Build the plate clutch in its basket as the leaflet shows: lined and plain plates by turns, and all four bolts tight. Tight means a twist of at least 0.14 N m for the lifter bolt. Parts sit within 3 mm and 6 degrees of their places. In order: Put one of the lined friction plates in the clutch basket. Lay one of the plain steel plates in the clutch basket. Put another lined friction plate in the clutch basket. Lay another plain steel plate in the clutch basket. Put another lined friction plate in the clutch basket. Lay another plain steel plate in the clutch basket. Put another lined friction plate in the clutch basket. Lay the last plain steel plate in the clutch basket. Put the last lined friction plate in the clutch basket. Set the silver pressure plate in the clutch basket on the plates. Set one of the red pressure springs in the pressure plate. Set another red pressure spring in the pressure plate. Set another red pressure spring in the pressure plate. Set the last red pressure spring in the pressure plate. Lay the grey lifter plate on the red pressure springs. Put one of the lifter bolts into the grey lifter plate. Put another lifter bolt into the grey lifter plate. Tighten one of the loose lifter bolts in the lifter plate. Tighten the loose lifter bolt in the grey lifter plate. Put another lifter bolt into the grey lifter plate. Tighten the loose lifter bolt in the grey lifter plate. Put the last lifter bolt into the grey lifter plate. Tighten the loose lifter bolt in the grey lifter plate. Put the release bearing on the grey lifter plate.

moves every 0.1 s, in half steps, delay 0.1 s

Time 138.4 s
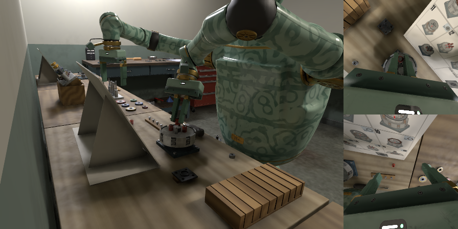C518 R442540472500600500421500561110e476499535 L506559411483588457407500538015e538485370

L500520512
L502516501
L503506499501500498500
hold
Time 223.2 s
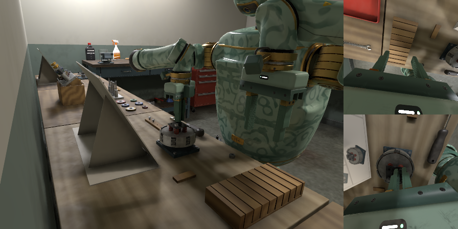C518 R508562427500600499568500573009e467519486 L548544355500600500448500585060e609500317

hold
hold
R499500502500500500500
hold
hold
hold
R500500500
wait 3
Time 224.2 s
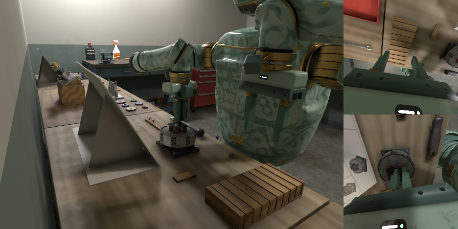C518 R508562427501600499577500564009e467521486 L548544355500600500448500586060e609500317

R499500502500500500510
R499500502500494500508
R499498502502484501500
R501498503501460503500
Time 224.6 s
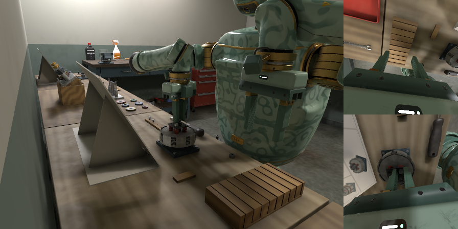C518 R507563427501600499575500566017e467521486 L548544355500600500448500586060e609500317

R501498503499432502500
R501500503499404502500
R500498500499386502500
R503498499499380502500
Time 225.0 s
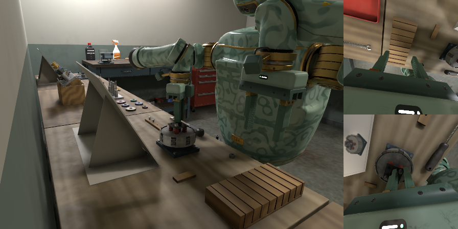C518 R507563427500600500529500596017e466516487 L548544355500600500448500585060e609500317

R502498501499380502500
R502498501499378502500
R500498500500376500500
R500500500500376500500
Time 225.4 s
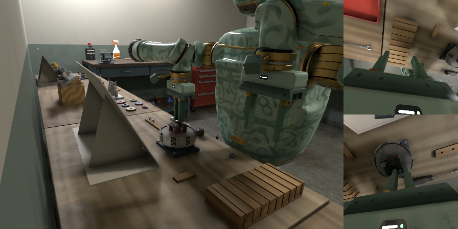C518 R507562427500600500445500583017e466509487 L548544355500600500448500585060e609500317

R502500501499378502500
R502498501499378502500
R500498500499378502500
R500498500499378502500
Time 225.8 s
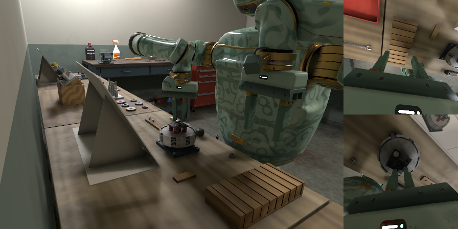C518 R507562427500600501400500509017e467502487 L548544355500600500448500585060e609500317

R502498501499378502500
R502498501500378500500
R500498500500378500500
R500500500499376502500
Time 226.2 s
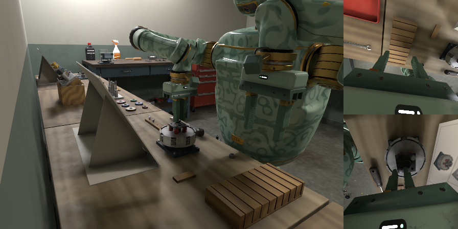C518 R507562427500600501430500429017e468497486 L548544355500600500448500585060e609500317

R500500500497378501500
R501498503500378500500
R501498503499378502500
R502498501499378502500
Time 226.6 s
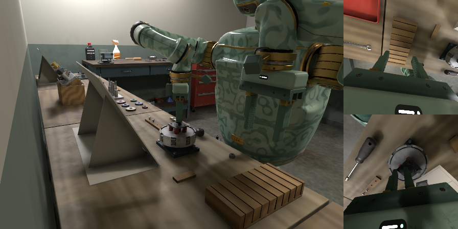C518 R507562427500600500511500401017e469492487 L548544355500600500448500585060e609500317

R500500500499378502500
R500498500499378502500
R500498500499384502500
R502498501502426501500
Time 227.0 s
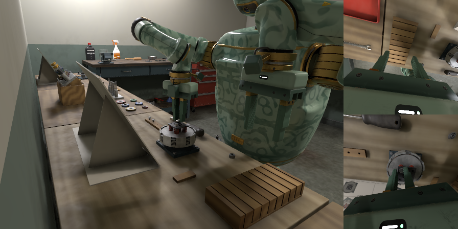C518 R507562427500600499584500445017e470488486 L548544355500600500448500585060e609500317

R502500501500472500500
R500500500500496500500
hold
hold
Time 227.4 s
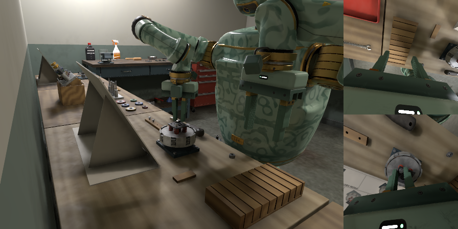C518 R507562427500600500594500466017e470487486 L548544355500600500448500585060e609500317

hold
R502500501500506500483
R502500501500516500500
R502498501500540500500
R499498502500566500500
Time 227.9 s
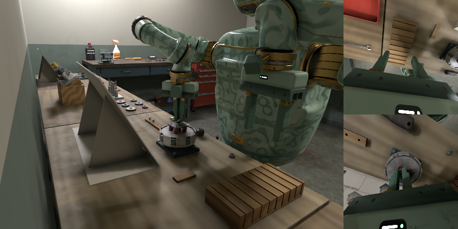C518 R508562427500600500592500461009e470487486 L548544355500600500448500585060e609500317

R499498502500592500500
R499498502501608498500
R499498502501616498500
R499498502501618498500
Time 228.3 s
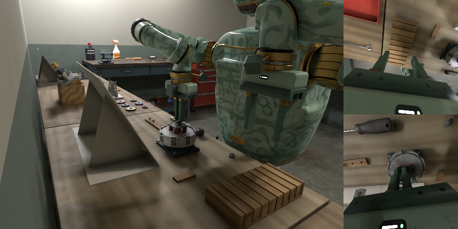C518 R508562427500600500554500416009e470490486 L548544355500600500448500585060e609500317

R499498502501618498500
R499498502501620498500
R498498503501620498500
R498498503503618499500
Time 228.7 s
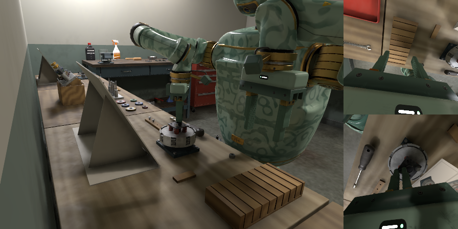C518 R508563427500600500472500404009e468494486 L548544355500600500448500585060e609500317

R498498503503618499500
R498498503503618499500
R498498503501618498500
R498498503500618500500
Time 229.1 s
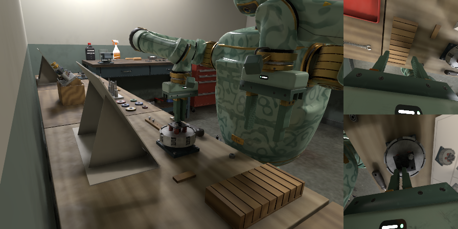C518 R508563427500600500409500458009e467499487 L548544355500600500448500585060e609500317

R498498503502618501500
R498498503503618499500
R498498503501618498500
R498498503501620498500
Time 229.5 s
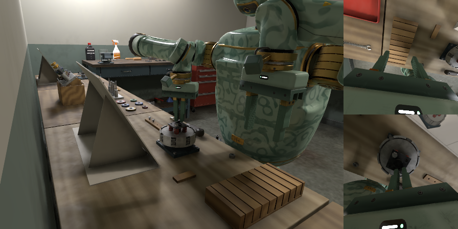C518 R508563427500600500408500540009e467504487 L548544355500600500448500585060e609500317

R498498503503620499500
R498498503503618499500
R498498503503620499500
R498498503501612498500
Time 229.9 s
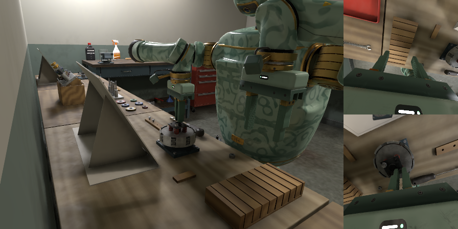C518 R508563427500600500470500595009e466510487 L548544355500600500448500585060e609500317

R498498503500572500500
hold
hold
hold
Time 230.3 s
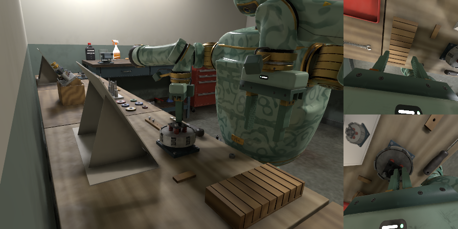C518 R508563427500600499522501598009e466514487 L548544355500600500448500585060e609500317

R499500502500500500500
hold
hold
hold
R500500500
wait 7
R499498502500494500510
R498498503502486501508
R501498503502460501500
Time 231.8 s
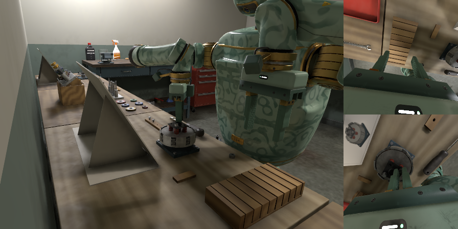C518 R508562427501600499521500598019e466514487 L548544355500600500448500585060e609500317

R502500501499432502500
R502500501499406502500
R499498502499388502500
R500498500499382502500
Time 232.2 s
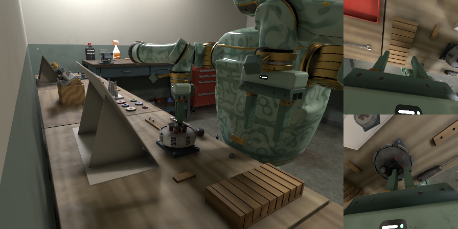C518 R507563427500600500476500597017e466510487 L548544355500600500448500585060e609500317

R502498501499380502500
R502500501500378500500
R502498501500378500500
R500498500499380502500
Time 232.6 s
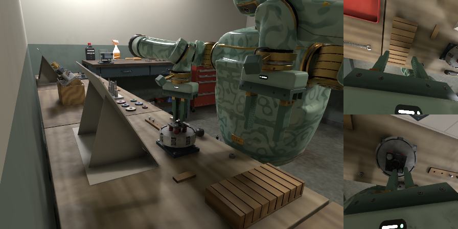C518 R507563427500600501410500544017e467504487 L548544355500600500448500585060e609500317

R500498500497388501500
R499500506500430500500
R497500510500474500500
R498502508500496500500
